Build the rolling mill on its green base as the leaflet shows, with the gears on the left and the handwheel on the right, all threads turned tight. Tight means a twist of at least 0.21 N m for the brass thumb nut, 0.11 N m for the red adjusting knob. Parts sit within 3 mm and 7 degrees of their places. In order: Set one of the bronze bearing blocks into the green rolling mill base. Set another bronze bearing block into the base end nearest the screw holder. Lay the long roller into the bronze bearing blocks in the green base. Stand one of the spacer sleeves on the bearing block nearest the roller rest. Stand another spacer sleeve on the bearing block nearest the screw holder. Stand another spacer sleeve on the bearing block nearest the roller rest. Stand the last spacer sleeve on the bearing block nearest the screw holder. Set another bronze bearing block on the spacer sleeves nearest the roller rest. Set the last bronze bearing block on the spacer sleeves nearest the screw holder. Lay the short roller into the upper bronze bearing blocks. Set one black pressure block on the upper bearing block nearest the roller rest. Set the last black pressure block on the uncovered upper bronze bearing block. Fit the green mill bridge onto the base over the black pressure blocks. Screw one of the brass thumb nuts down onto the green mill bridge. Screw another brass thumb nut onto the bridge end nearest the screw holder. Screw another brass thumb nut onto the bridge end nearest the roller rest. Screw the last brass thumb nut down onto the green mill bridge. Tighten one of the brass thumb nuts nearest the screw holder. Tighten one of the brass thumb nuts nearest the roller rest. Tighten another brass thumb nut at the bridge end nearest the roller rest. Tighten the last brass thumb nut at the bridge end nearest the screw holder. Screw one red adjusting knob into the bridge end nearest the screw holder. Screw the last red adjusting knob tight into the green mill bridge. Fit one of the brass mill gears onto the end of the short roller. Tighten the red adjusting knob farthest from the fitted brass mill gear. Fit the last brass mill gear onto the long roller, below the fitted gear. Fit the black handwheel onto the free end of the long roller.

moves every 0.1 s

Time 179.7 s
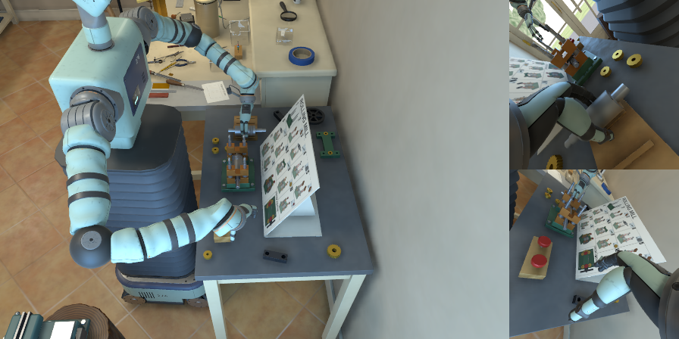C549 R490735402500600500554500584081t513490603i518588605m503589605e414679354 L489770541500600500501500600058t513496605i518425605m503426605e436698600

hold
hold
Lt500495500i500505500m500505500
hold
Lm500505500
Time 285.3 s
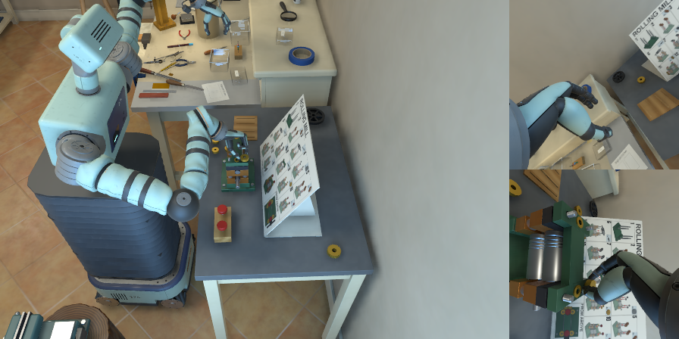C549 R489737474533585460578500562007t514526603i514553605m505537553e450712403 L465682578500600500401500486048t513491604i517431606m504430605e384665613

Rt500499500i500501500
Rt500499500i501501500
Rt500499500i501501500
Rt500498500i500501500
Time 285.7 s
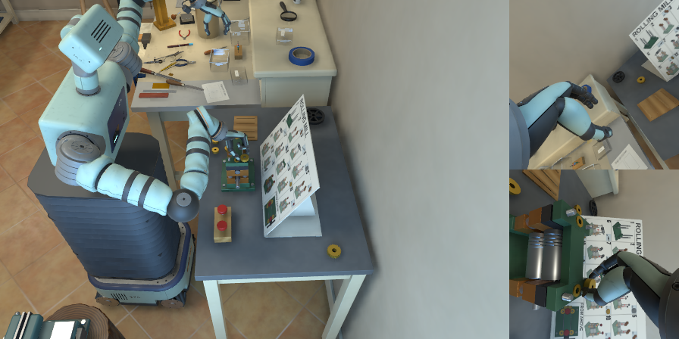C549 R490737473533585459578500562011t515524603i514556605m505537553e450712403 L465682578500600500401500486048t513491604i517431606m504430605e384665613

Rt499492500i499506500m500499502
Rt498490501i499508500m500500505
Ri499508500m500499506
Rt499497501i500502500m500500505
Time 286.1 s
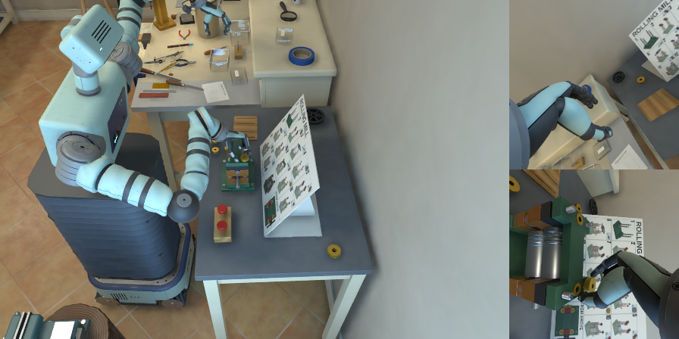C549 R490737472532585459579500562023t513515604i513564605m505537557e450712403 L465682577500600500401500486048t513491604i517431606m504430605e384666613

Ri500499500m500500504
Rm500500503
hold
Rt500501500
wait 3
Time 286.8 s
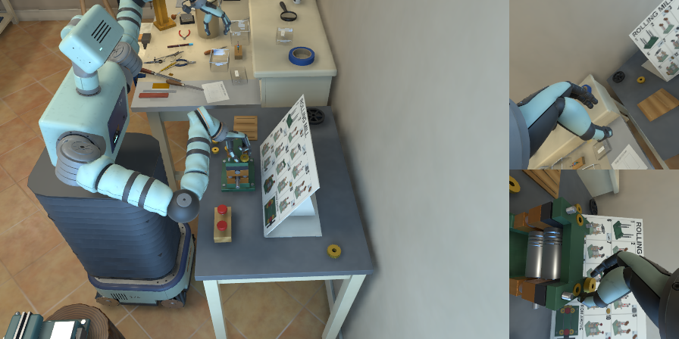C549 R490737473532585459579500562023t513515605i513563605m505536562e450712403 L465682578500600500401500486048t513491604i517431606m504430605e384666613

R499498499499501500500
hold
R498498499
hold
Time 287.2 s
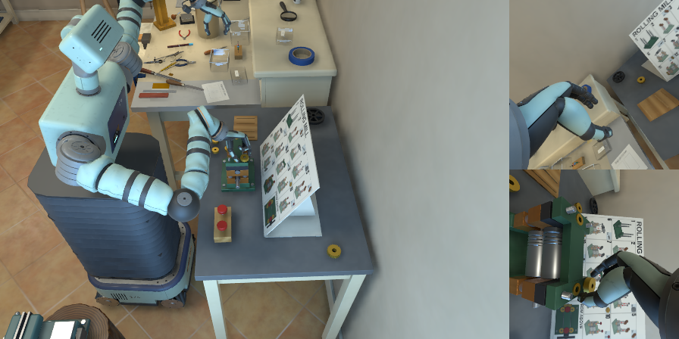C549 R490737472532585458579500561023t513515605i513563605m505536562e450712404 L465682578500600500401500486048t513491604i517431606m504430605e384666613

hold
R498484501501499499500t500499500i500501500
R496471506503497499500t500496500i500504500
R487476521508491499500
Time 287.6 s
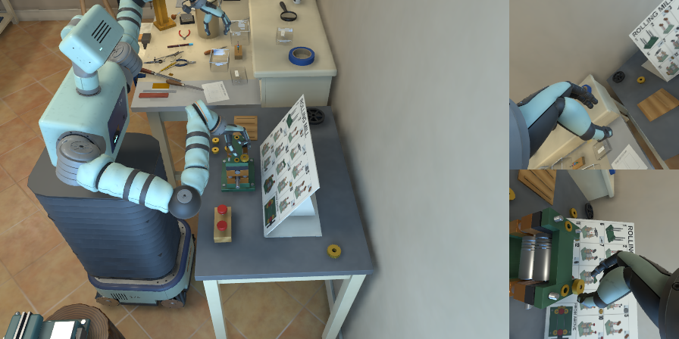C549 R489731474534585460578499563024t513514605i513565605m505536562e451709404 L465682578500600500401500486048t513491604i517431606m504430605e384666613

R476488538513485498500
R470497544515485500500
R468503543514488503500
R468513540512491508500
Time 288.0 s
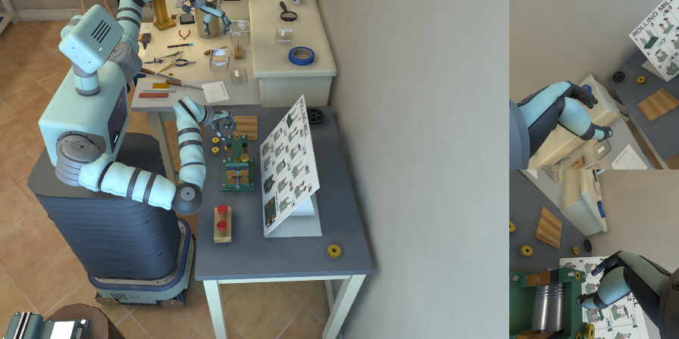C549 R476730495537592489563484576028t513511605i513567605m505536562e451714411 L465682578500600500401500486048t513491604i517431606m504430605e384666613

R469524537510493513500
R474534532507494515500
R479541527504495516500
R484544522502496515500
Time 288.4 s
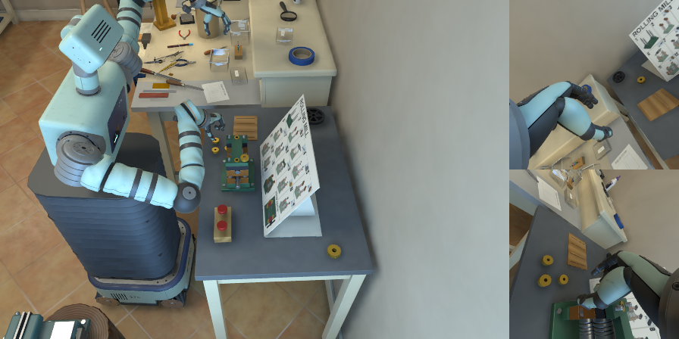C549 R465747510515599499559492580028t513511605i513567605m505536562e448724419 L465682578500600500401500486048t513491604i517431606m504430605e384666613

R488543518501496513500
R491537513501497510500
R494531508501498507500
R496523505500499505500
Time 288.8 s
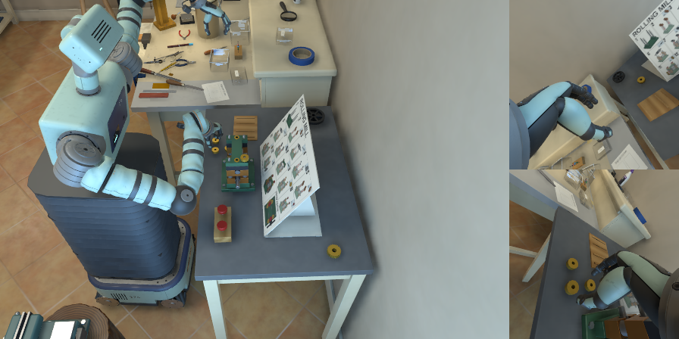C549 R461763516501600500556500583028t513511605i513567605m505536562e444732423 L465682578500600500401500486048t513491604i517431606m504430605e384666613

R497516502500499502500
R498509500
R499504499
hold
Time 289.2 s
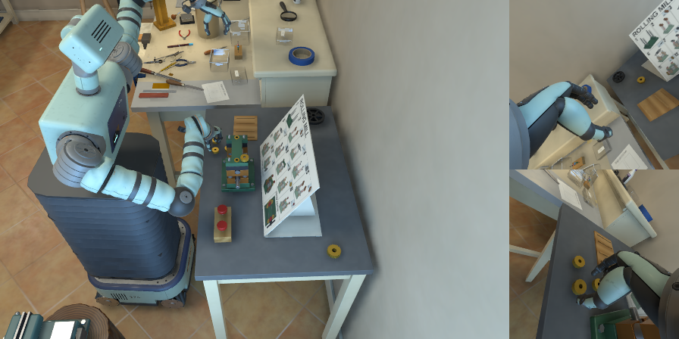C549 R461767516500600500556500583028t513511605i513567605m505536562e442735424 L465682578500600500401500486048t513491604i517431606m504430605e384666613

hold
hold
R499508500
R498517500
R498515500
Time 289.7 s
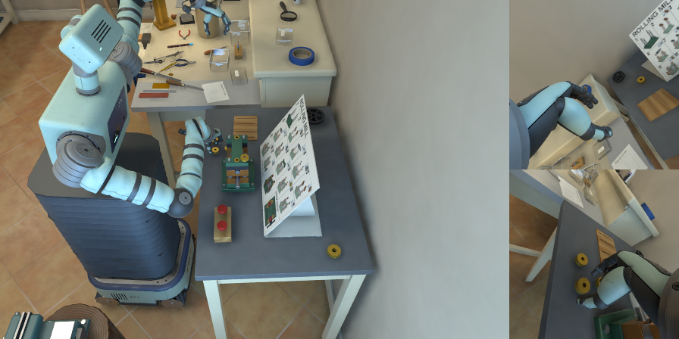C549 R461771516500600500556500583028t513511605i513567605m505536562e441737423 L465682578500600500401500486048t513491604i517431606m504430605e384666613

R498509499
R499503499
R499499499500500501500
R499498500
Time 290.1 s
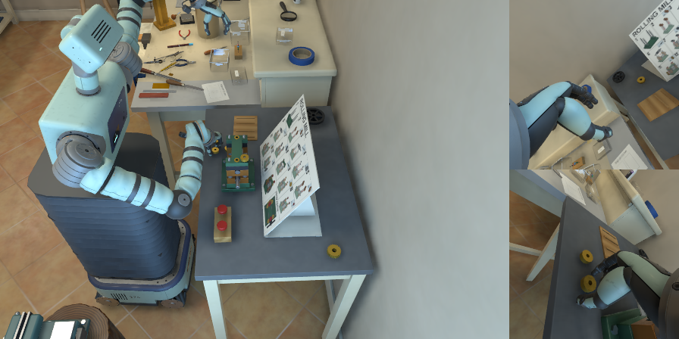C549 R460774516500600500556500583028t513511605i513567605m505536562e440738423 L465682578500600500401500486048t513491604i517431606m504430605e384666613

hold
Rt500504500i500497500
Rt500506500i500495500
hold
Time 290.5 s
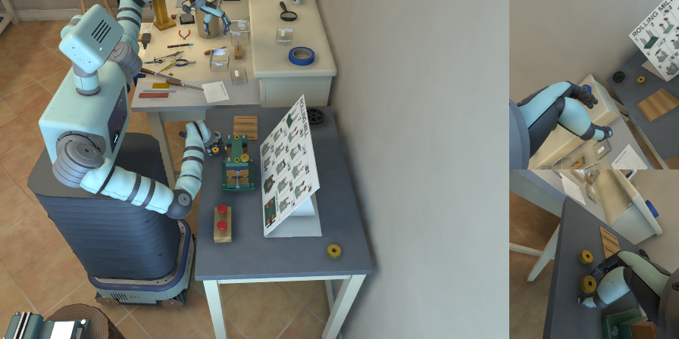C549 R460774516499600500556501583026t513513605i513566605m505536562e440738424 L465682578500600500401500486048t513491604i517431606m504430605e384666613

Rt500505500i500495500
Rt500505500i500495500
Ri500495500
Rt500504500i500495500
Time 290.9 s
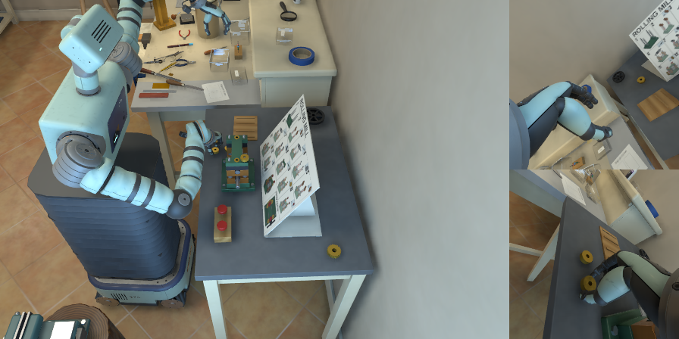C549 R460774516499600500556501583016t513520605i513559605m505536562e440738424 L465682578500600500401500486048t513491604i517431606m504430605e384666613

Rt499505500i499495500
Rt500501500i500499500
Rt500506498i501494498
Rt501511497i502489497m500500498
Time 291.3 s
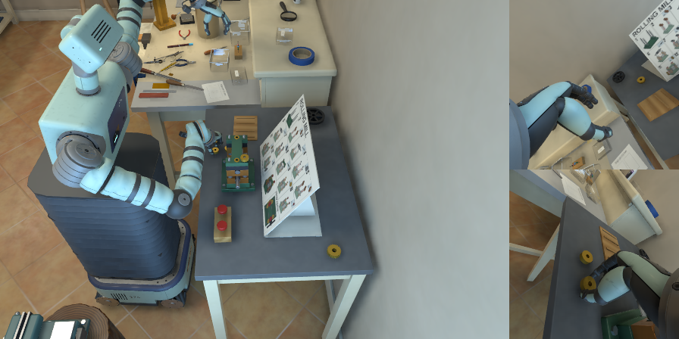C549 R460774516499600500556501583014t513521605i513557606m506536562e440738424 L465682578500600500401500486048t513491604i517431606m504430605e384666613

Rt501514496i502486496m500500497
hold
Rt501514496m500500497
hold
Rm500500497
hold
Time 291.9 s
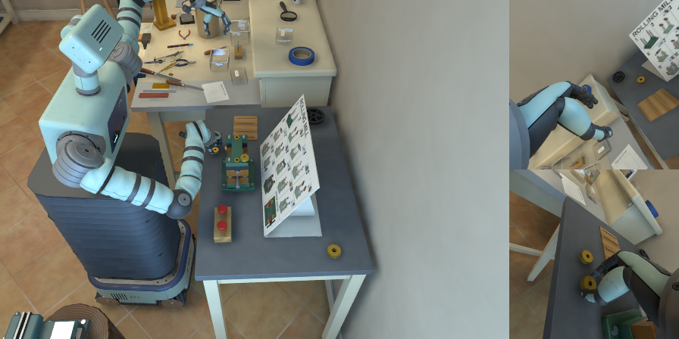C549 R460774516499600500556501583012t513522604i513557605m506537557e440738424 L465682578500600500401500486048t513491604i517431606m504430605e384666613

R499496499
R499486498500499499500t501513497i501486496m500500498
R499474494500496497500
R499464482498488493500
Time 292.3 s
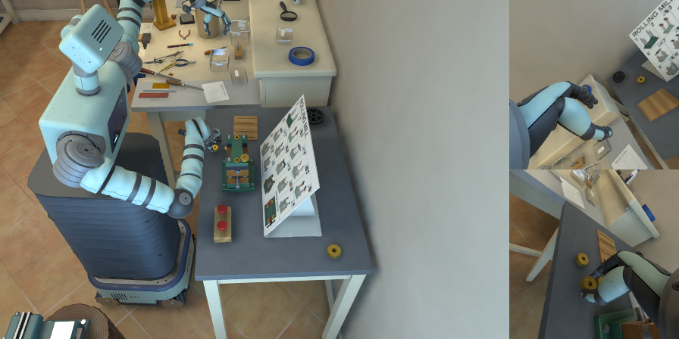C549 R460770516501600500555500584012t513522604i513556605m506537555e442735422 L465682578500600500401500486048t513491604i517431606m504430605e384666613

R498458470496480489500m500501498
R499456461497476490500
R502456456499475494500
R508456456500476501500
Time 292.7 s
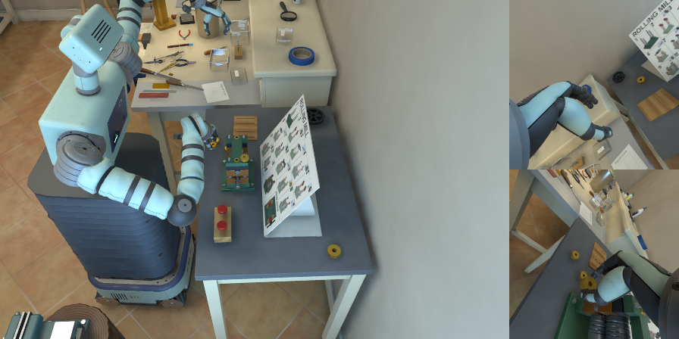C549 R461752502515599499527497596013t513522604i512556605m506537553e447723405 L465682578500600500401500486048t513491604i517431606m504430605e384666613

R515457457499478507500e502466464
R521460458498478508500e501470475
R525465459498478508500e501473484
R526472463498479507500
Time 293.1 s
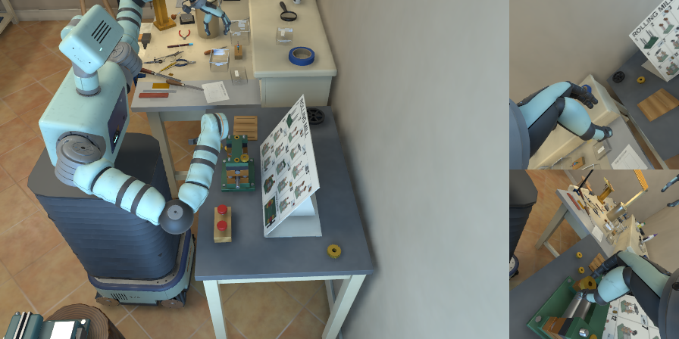C549 R470733481505600501488500599013t513522604i512556605m506538553e447709393 L465682578500600500401500486048t513491604i517431606m504430605e384666613

R523481469498481505500
R516493477498486503500
R510503485499491502500
R505505492499496501500
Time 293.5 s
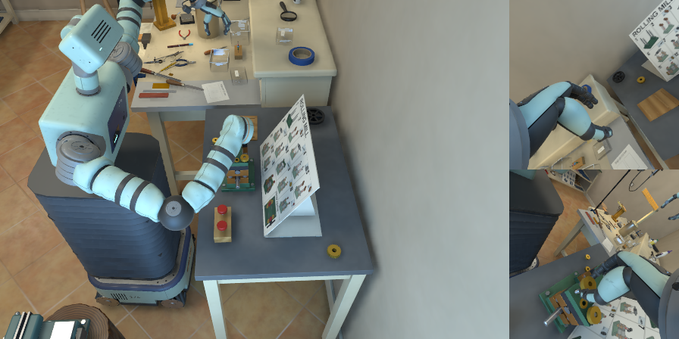C549 R477730471500600500467500594013t513522604i512556605m506538553e448705393 L465682578500600500401500486048t513491604i517431606m504430605e384666613

R501503497
R499501499
R499501499
hold
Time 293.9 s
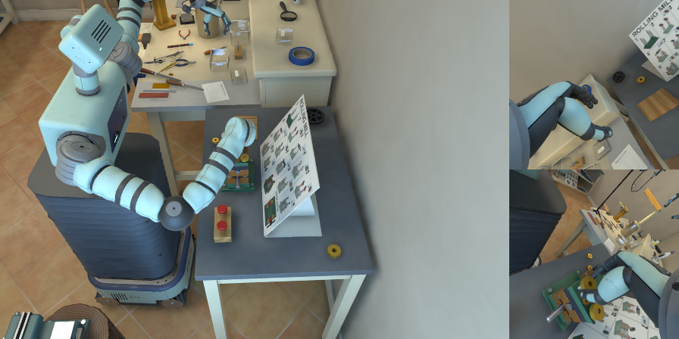C549 R478731471500600499466501594013t513522604i512556605m506538553e448705393 L465682578500600500401500486048t513491604i517431606m504430605e384666613

hold
hold
R499499500500500499500
R498500500501500498500
R498502499
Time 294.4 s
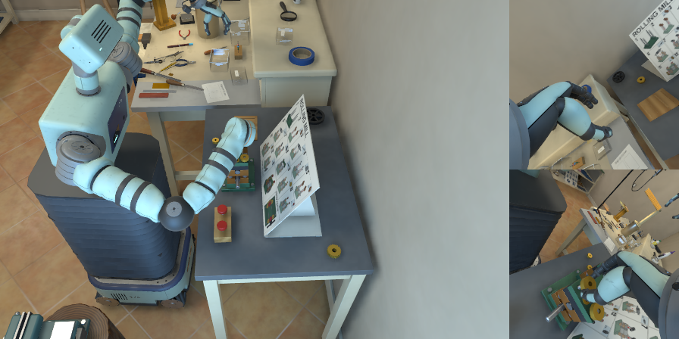C549 R478732471501600499466501594013t513522604i512556605m506538553e448706393 L465682578500600500401500486048t513491604i517431606m504430605e384665613

R499504499
R499504499
R499503499
R499502499
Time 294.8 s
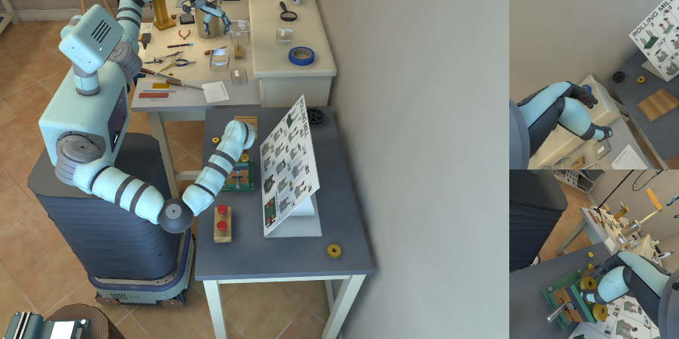C549 R478734471501600500466501594013t513522604i512556605m506538553e447708393 L465682578500600500401500486048t513491604i517431606m504430605e384665613

R499502499
R499502499
R499502499
hold
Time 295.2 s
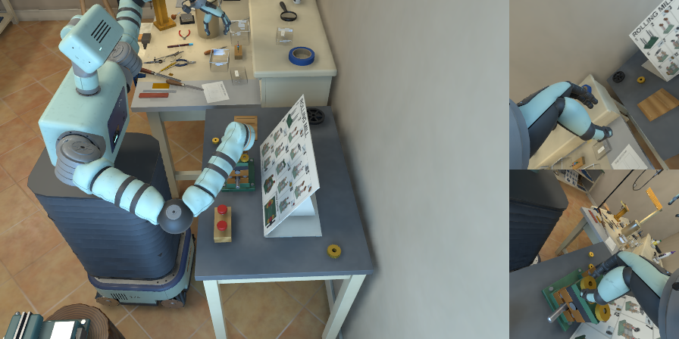C549 R478735471501600500466501594013t513522604i512556605m506538553e447708393 L465682578500600500401500486048t513491604i517431606m504430605e384665613

hold
R499500499500521500500
R499500499499542500500t500512497i502488497
R499500498500549499500e488498478
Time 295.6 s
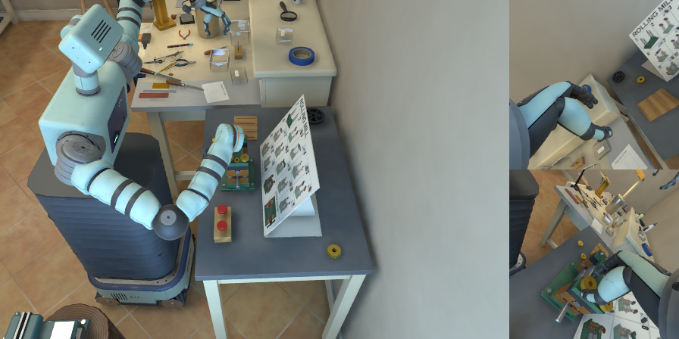C549 R478735471501600498506502600013t512522604i513556605m506538553e445708388 L465682578500600500401500486048t513491604i517431606m504430605e384665613

R499500498500550499500
R500500499500551500500t501511497e498490492
R500500499501547500500i502488497
R500500499501529499500
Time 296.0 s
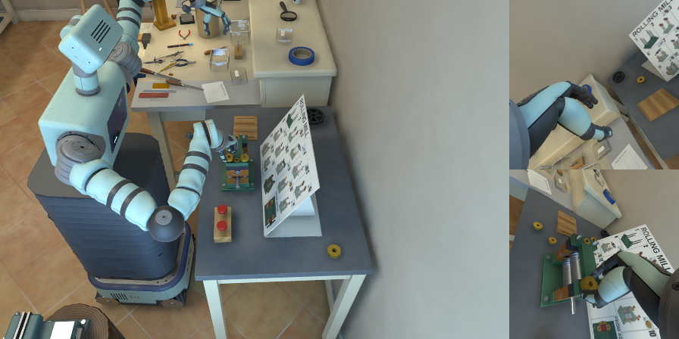C549 R478735471500600498569501573013t511521604i513556605m506538553e443704384 L465682578500600500401500486048t513491604i517431606m504430605e384666613

hold
R499499498500502500500
Rt503512497i501490497
hold
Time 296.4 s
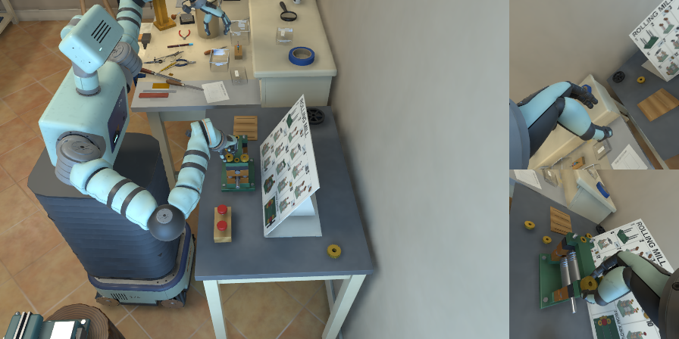C549 R478735471500600498572501570013t512521604i514556605m506538553e444703384 L465682578500600500401500486048t513491604i517431606m504430605e384666613

R499500500t502509498i501492498
R499500509501500500500t500503500i500497500
R501500518t499500500i500501500
R508500520501500500500t501501499i500503500
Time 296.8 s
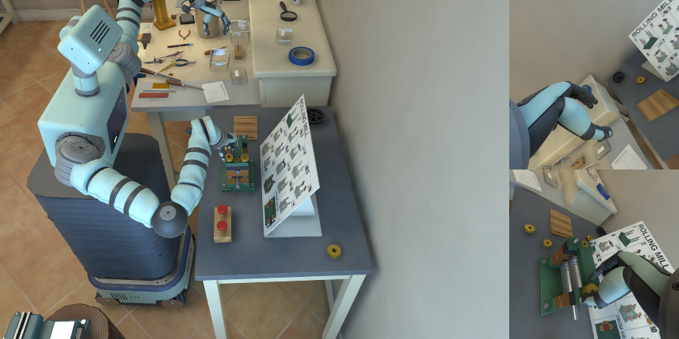C549 R478736474500600499572501570019t511514605i514554605m506538553e445703387 L465682577500600501401500486048t513491604i517431606m504430605e384666613

R515499516t501504499i500505500
R519499508t498506499i500504500
R519499499t494503499i500507500m500500501
R514499490t492495499i500511500m500499505
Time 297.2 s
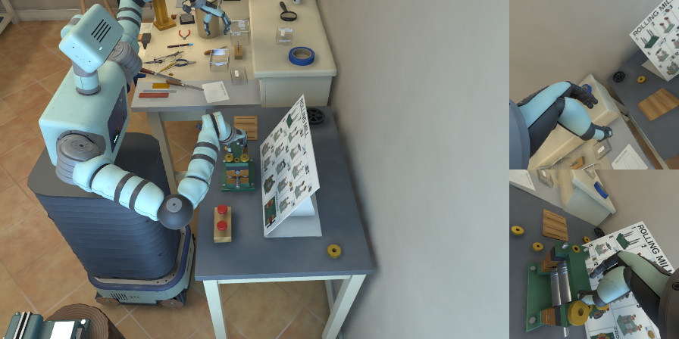C549 R485736479500600499572501569020t517517604i514560605m506538553e448704392 L465682578500600500401500486048t513491604i517431606m504430605e384666613

R507499485t492488499i499512500m500500505
R498499485t493484500i499509500m500500505
R490499488t496482500m500500505
R485498495t500484500
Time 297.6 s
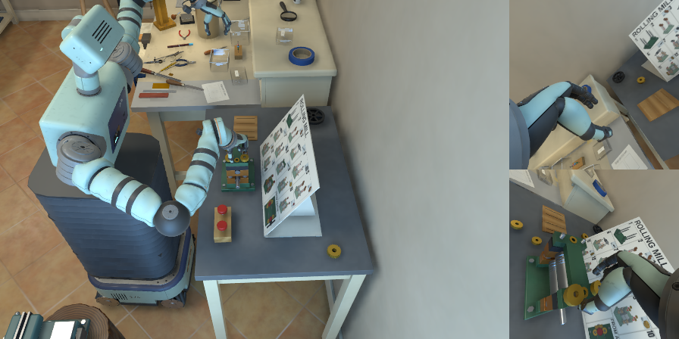C549 R485736473500600500572500569039t508503604i513572605m506537560e446704388 L465682577500600500401500486048t513491604i517431606m504430605e384666613

R484498503t503490499
R488499510t504500500m500500501
R495499513t503506501
R503499512t503508501
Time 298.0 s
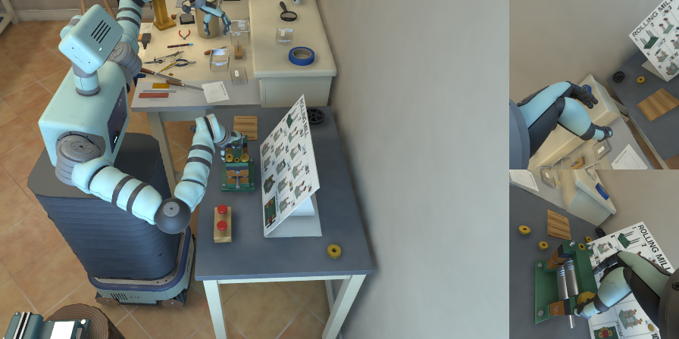C549 R481736477500600499572500569045t511497604i513573605m506537562e447704390 L465682578500600500401500486048t513491604i517431606m504430605e384666613

R509498511t502510501
R514498505t500513501
R516499497t497514501
R513499488t493512500
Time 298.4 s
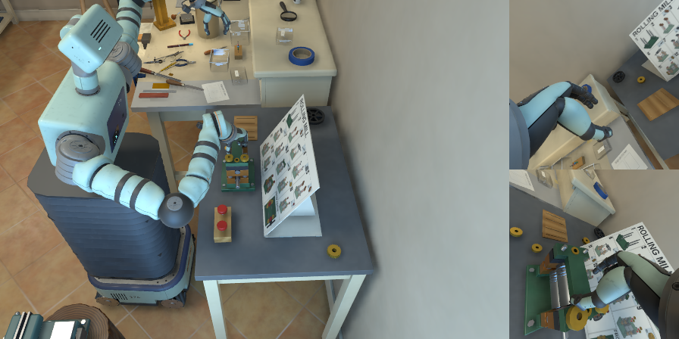C549 R485736480500600500572501569037t522505604i513573605m506537562e448704393 L465682578500600500401500486048t513491604i517431606m504430605e384666613

R507500482t489508500
R498500482t489501499
R489499485t491495500
R484498493t495491500
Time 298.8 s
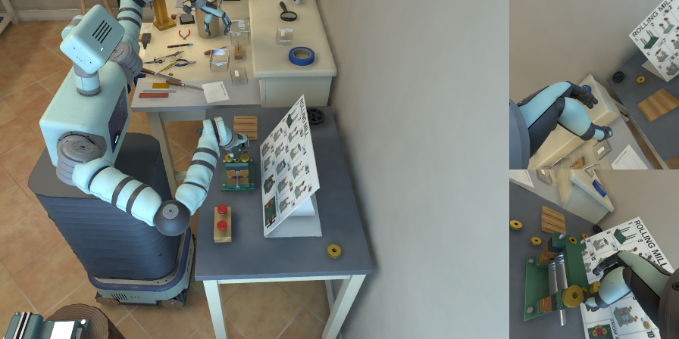C549 R485736473500600500572500569025t507518603i513573605m506537562e446703388 L465682577500600500401500486048t513491604i517431606m504430605e384666613

R483498501t499488500
R486499510t504487500
R492499515t508491501e505505512
R500498516t512497501
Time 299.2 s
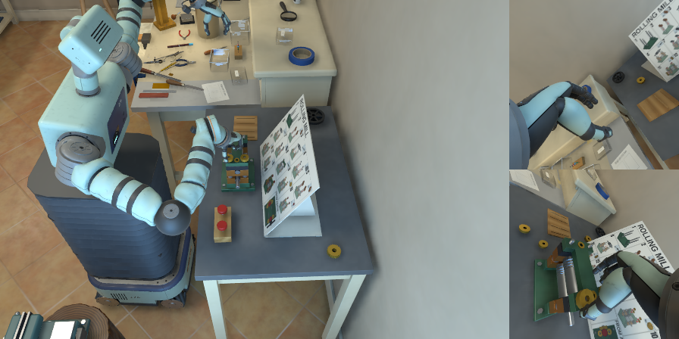C549 R481736476500600499572500570042t501500603i513573605m506537562e446704389 L465682577500600501401500486048t513491604i517431606m504430605e384666613

R508498515t515503502
R515498508t511509501
R517499500t503512501
R513499490t497513501
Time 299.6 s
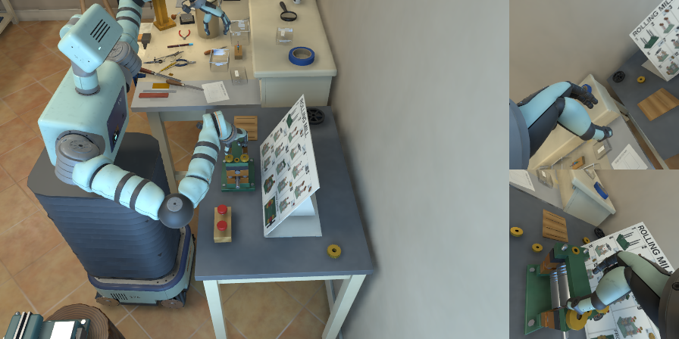C549 R486736480499600499572501569042t526500604i513573605m506537562e448704393 L465682578500600500401500486048t513491604i517431606m504430605e384665613

R507499483t493512501
R499499480t487508500
R492500483t488499500
R486500490t486489501
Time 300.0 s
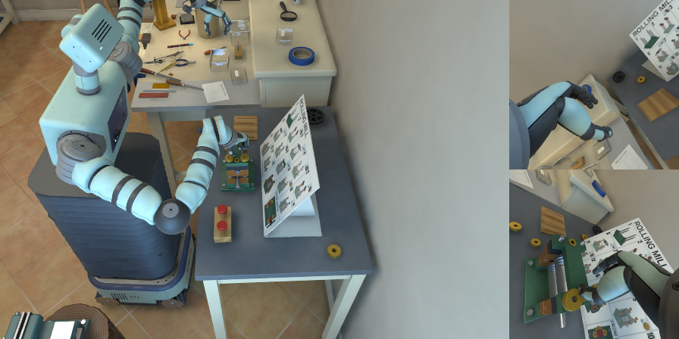C549 R486735475500600500572500569017t521525602i513573605m506537562e446704389 L465682578500600500401500486048t513491604i517431606m504430605e384665613

R483500498t487481502
R485500505t487473503
R489500509t491466502
R497500510t495462501
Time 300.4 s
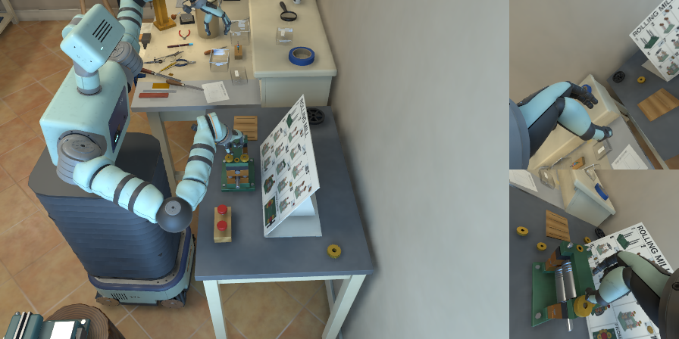C549 R482735479500600499572500569017t507525601i513573605m506537562e447704390 L465682578500600500401500486048t513491604i517431606m504430605e384665613

R505501507t498461500
R510501500t502464498
R512502493t504468496
R509502486t504473495
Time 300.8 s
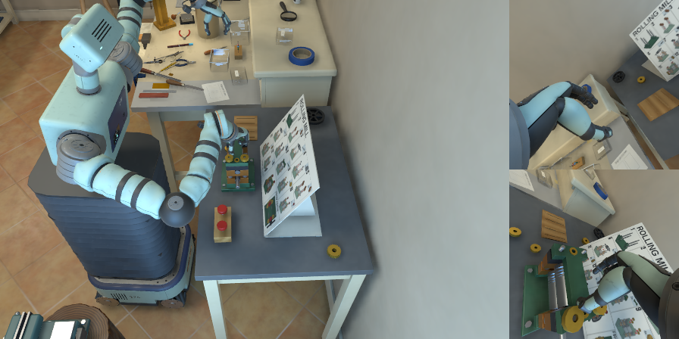C549 R487735480500600499572501570034t514508604i513573605m506537562e448703393 L465682578500600500401500486048t513491604i517431606m504430605e384665613

R503502481t501478495
R495502480t497481496
R488502482t495482497
R483502488t494479497
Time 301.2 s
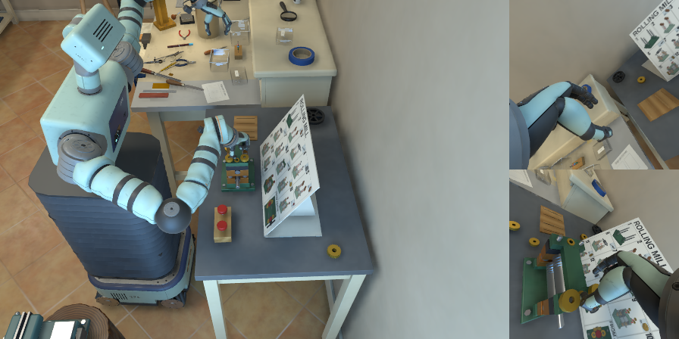C549 R487735475500600499572500569026t512517602i513573605m506537562e446703389 L466683578500600500401500486048t513491604i517431606m504430605e384665613

R480501496
R486499502t505488499
Rt502503502
Rt501509504
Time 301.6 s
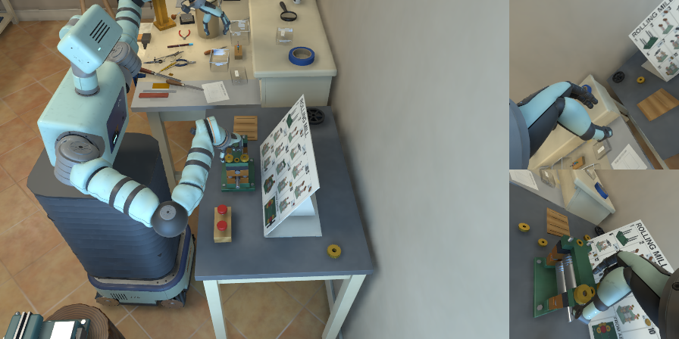C549 R481736474500600499572500569045t513497602i513573605m506537562e445704387 L465682578500600500401500486048t513491604i517431606m504430605e384665613

Rt500510503
R499499498t500508501
Rt500507501
R498499501t500507501
